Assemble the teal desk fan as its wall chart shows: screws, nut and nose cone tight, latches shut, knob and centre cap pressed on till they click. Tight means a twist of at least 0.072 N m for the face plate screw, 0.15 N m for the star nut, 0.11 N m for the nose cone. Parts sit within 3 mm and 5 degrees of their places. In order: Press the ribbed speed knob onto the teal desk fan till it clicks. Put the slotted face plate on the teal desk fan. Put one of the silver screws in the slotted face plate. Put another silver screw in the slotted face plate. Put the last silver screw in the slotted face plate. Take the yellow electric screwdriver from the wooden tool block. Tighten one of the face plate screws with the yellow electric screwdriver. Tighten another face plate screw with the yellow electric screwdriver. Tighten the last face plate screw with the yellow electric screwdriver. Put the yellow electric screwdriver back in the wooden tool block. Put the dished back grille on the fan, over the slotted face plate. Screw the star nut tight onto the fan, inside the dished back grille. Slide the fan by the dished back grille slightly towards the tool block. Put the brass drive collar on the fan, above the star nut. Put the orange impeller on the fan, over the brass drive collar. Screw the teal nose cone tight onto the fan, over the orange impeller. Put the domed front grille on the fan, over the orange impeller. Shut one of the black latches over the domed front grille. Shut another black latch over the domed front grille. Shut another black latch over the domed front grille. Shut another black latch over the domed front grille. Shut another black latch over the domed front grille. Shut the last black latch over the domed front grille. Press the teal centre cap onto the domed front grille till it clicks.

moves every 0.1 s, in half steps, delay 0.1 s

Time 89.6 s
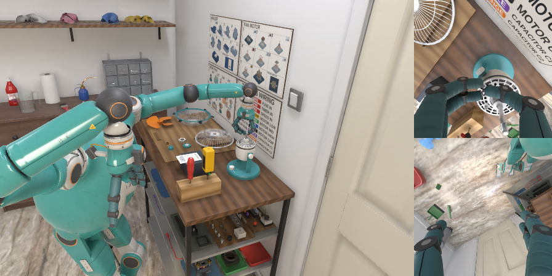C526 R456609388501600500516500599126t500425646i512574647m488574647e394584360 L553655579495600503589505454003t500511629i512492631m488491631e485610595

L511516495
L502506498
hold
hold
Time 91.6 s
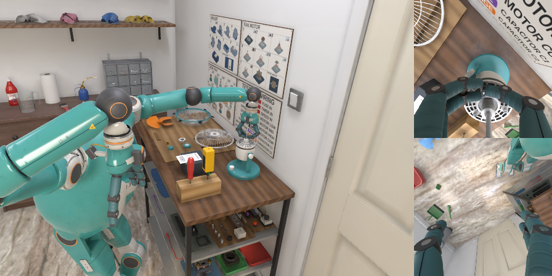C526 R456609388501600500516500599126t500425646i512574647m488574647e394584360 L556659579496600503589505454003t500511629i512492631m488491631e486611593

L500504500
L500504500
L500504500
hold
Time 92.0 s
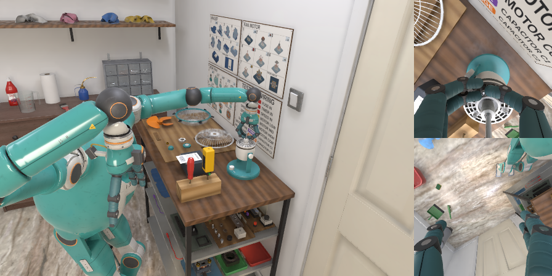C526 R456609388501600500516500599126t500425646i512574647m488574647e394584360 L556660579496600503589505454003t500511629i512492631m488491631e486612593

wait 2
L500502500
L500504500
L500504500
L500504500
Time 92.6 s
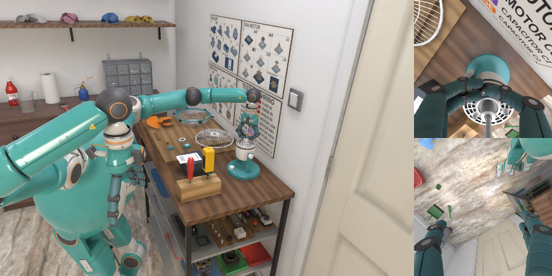C526 R456609388501600500516500599126t500425646i512574647m488574647e394584360 L556660579496600503589505454003t500511629i512492631m488491631e486612593

hold
hold
hold
Lm500501500
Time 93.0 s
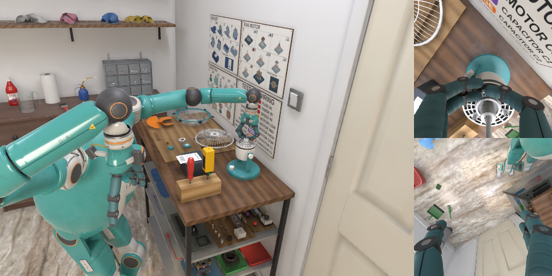C526 R456609388501600500516500599126t500425646i512574647m488574647e394584360 L556661579496600503589505454003t500511629i512492631m488491631e486612593

Lt500499500m500501500
Lt500502500i500498500m500498500
Lt500503500i500497500m500497500
Lt500505500i500495500m500495500
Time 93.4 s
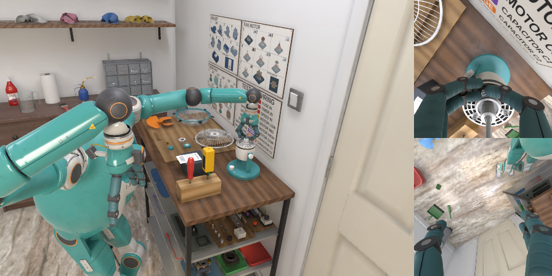C526 R456609388501600500516500599126t500425646i512574647m488574647e394584360 L556661579496600503589505454005t500513629i512491631m488490631e486612593

Lt500504500
Lt500503500
Lt500502500
hold
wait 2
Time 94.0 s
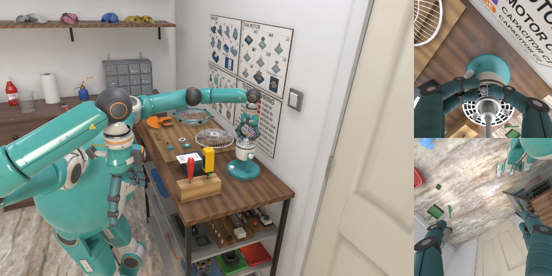C526 R456609388501600500516500599126t500425646i512574647m488574647e394584360 L556661579496600503589505454013t500517629i512487631m488486631e486612593

hold
L500484500
L500466500
L502448500t500499500i500498500
L502438500
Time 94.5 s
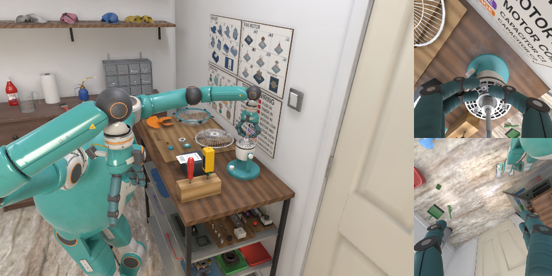C526 R456609388501600500516500599126t500425646i512574647m488574647e394584360 L556654579496600503589505454014t500517629i512487631m488486631e486609593

L500432498i500499500m500500499
L500436500t500499500
L500460500
hold
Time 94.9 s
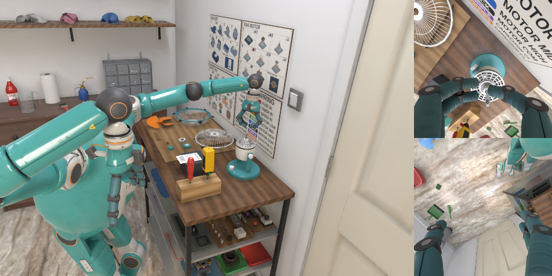C526 R455609388501600500516500599126t500425646i512574647m488574647e394584360 L556642579496600503589504454013t500516629i512485631m488486630e487603590

hold
hold
L500486500
L500474500
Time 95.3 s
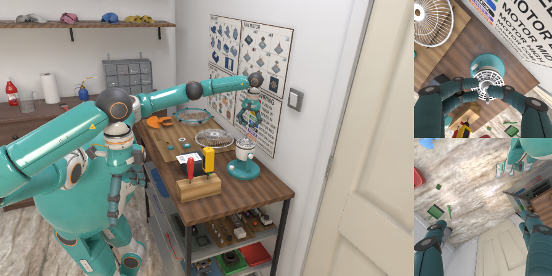C526 R456609388501600500516500599126t500425646i512574647m488574647e394584360 L556641579496600503589505454013t500516629i512485631m488486630e487603589

L500478498
hold
hold
L500500502
hold
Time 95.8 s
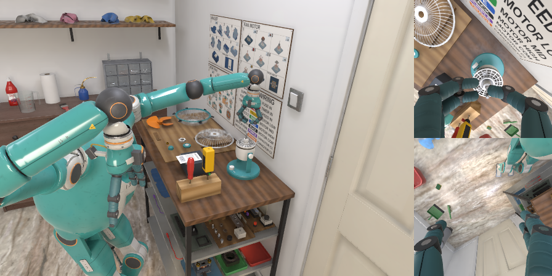C526 R456609388501600500516500599126t500425646i512574647m488574647e394584360 L556638579496600503589505454013t500516629i512485631m488486630e487601588

hold
B499501495
B498504481
B497509463
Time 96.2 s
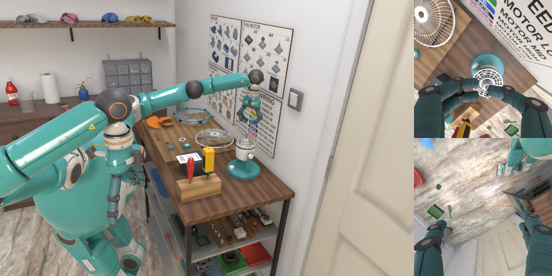C526 R454609388501600500517500599126t500425646i512574647m488574647e391584360 L557638577496600503588505453013t500516629i512485631m488486630e489601587

B495512449
B494513444
B495512449
B496510461
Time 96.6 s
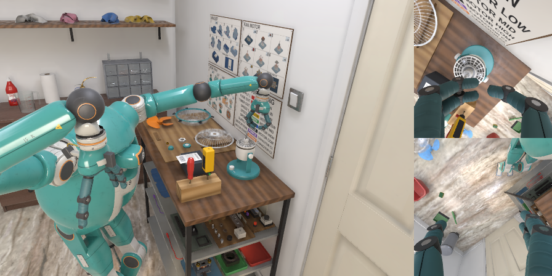C526 R437609386501600500531500595126t500425646i512574647m488574647e369584368 L566638558496600503580505440013t500516629i512485631m488486630e501601577

B498505480
hold
hold
hold
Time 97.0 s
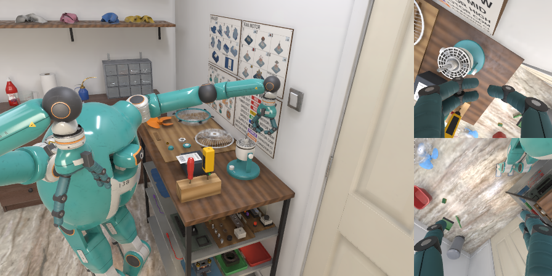C526 R431609386501600500536500593126t500425646i512574647m488574647e365584371 L569638551497600504577505436013t500516629i512485631m488486630e504601575

hold
hold
R502504500 L500506500
R506520497500500502500e511522493 L502526498500500502500e508520503
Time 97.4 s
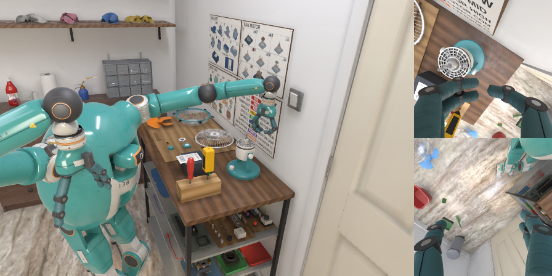C526 R431609386501600500536500593126t500425646i512574647m488574647e365584371 L569638551497600504577505436013t500516629i512485631m488486630e504601575

R508542497502500504500e524552483 L504548498502500504500e515544510
R515572492503500510500e536570478 L504562500e518560518
R525588491506500513500e536566482 L502548500500500500500e513556525
R523588491506500513500e535558486 L498534500498500498500e509550523
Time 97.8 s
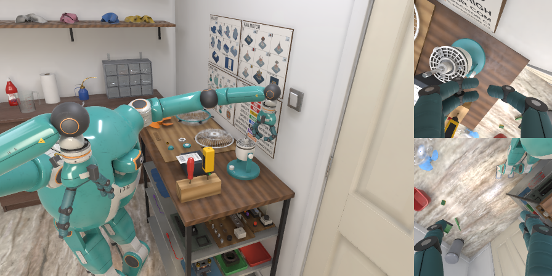C526 R434621385496600502536500593126t500425646i512574647m488574647e371596367 L569650551495600505577507436013t500516629i512485631m488486630e507612578

R517574494503500512500e529554489 L496526500498500498500e508546519
R510552497503500508500e527554491 Le507542511
Re511526495 L498498500500500498500e505522505
R504508502e510514497 L500490500e502510502
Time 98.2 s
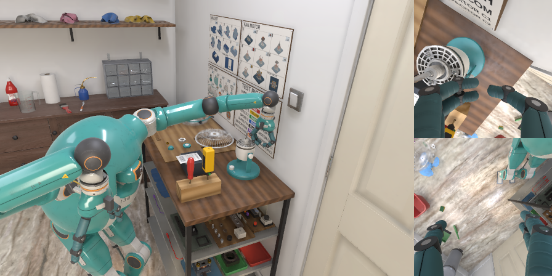C526 R436634383489599504537500593126t500425646i512574647m488574647e375605365 L569653551496600504577505436013t500516629i512485631m488486630e508619581

Re506508499 L500506502500500500500
hold
L498504500
Lt500500501m500499501
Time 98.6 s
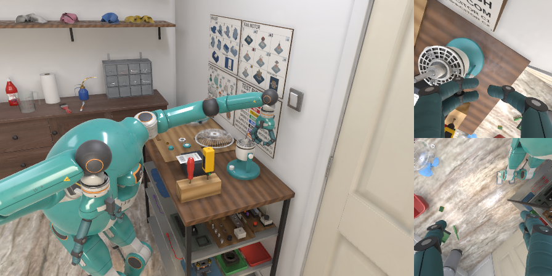C526 R436635384488599505536500593126t500425646i512574647m488574647e376606365 L569653551497600503577504436013t500516629i512485631m488486630e508621581

Lt500508508i500492507m500491508
Lt500525516i500473516m500472516
Lt500544517i500456517m500456517
Lt500549508i500450508m500451508
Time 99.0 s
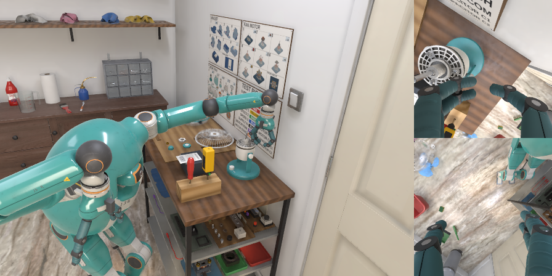C526 R437635384488599505536500593126t500425646i512574647m488574647e376606365 L569653551497600504577505436043t500530642i512470643m488470643e508621581

Lt500533502
Lt500519497i500481497m500481497
Lt500508498m500493498
hold
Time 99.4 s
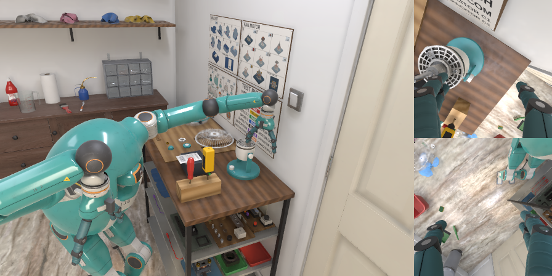C526 R437635384488599505536500593126t500425646i512574647m488574647e376606365 L569653551497600504577505436126t500572646i512428647m488428647e508621581

L496498498500498500500t500495500i500505500m500505500
L479484490500492500500t500488500i500512500m500512500e491484513
L457470481500484500500t500488500m500512500e481468526
Re500500500 L438458473500472498500t500491499i500511499m500511499e474458533
